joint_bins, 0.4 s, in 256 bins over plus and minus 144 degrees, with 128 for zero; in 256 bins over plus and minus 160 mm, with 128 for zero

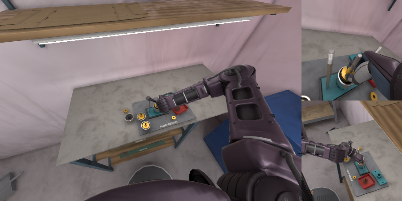R joints 91 34 -126 115 30 -72 149, 501 -106 998, 21 27 -94, 80 -60 1, 11, tips 14 27 104, 20 51 106, 4 51 102, -9 35 47, -18 35 43. Torso joints 807. Base. Head -7 52. Camera 122 -12 1522, 62 -7 -78, -12 -99 0

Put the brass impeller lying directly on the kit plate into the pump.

129 129 129 129 129 127 127 105 127 121 128 128 135 128 129 138 130 128 127 132 128 126 132 128 128 128 128 128 128
